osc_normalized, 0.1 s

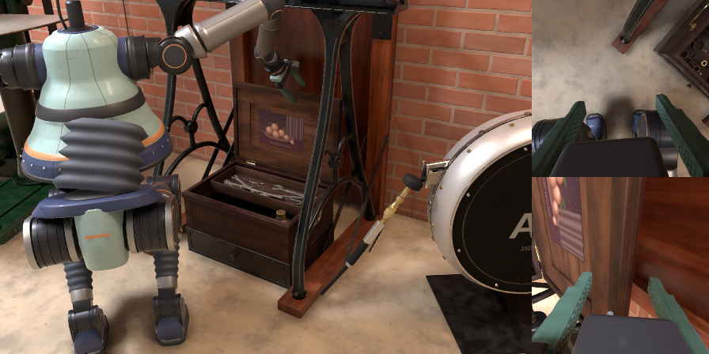R 379 -654 588, 34 -57 -75, 52 -56 65, 64. L 345 -46 571, 0 0 -100, 0 -100 0, 80. Camera -1389 -218 1182, 88 -15 -46, -19 -98 -4

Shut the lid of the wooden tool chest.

[0.007, -0.016, -0.002, -0.012, 0.000, 0.014, -0.60, 0.000, 0.000, 0.000, 0.000, 0.000, 0.000, -1.00]
